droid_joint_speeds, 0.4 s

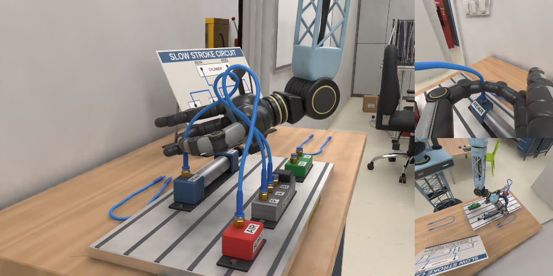R joints -31 58 -3 119 -1 -72 96, 749 367 126, 84 47 -27, 47 -88 -6, 0, tips 0 -13 158, 30 103 173, 0 7 159, -30 95 176. Torso joints 647. Base. Camera 604 1073 319, 13 -96 -24, -99 -14 0

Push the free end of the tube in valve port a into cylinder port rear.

[0.00, 0.03, 0.00, -0.02, 0.00, -0.02, -0.01, 1.00, 0.000, -0.037, 0.020, 0.000, 0.019, -0.013, 0.000, 0.052, 0.029, 0.000, 0.043, -0.023, 0.001, 0.000, 0.000, 0.000]
